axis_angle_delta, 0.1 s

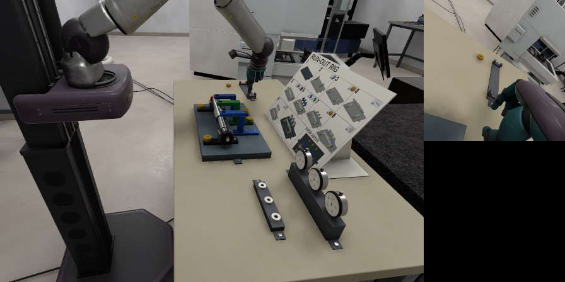R 634 210 953, 2 7 -100, 29 95 8, 19, tips 15 22 124, 15 70 125, 6 44 74, -10 40 66, -21 39 59. Base. Camera 241 -739 1331, 20 81 -55, 98 -22 4

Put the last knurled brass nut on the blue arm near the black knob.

position: 0.6 6.5 -0.5; rotation: -0.73 -0.04 -0.68 1.5; gripper: 0.6; thumb: 0.0 -0.1 0.0; index: 0.0 0.2 0.0; middle: 0.0 0.0 0.1; ring: 0.0 0.1 0.0; little: 0.0 0.0 0.1
base: 0.0 0.0 0.0
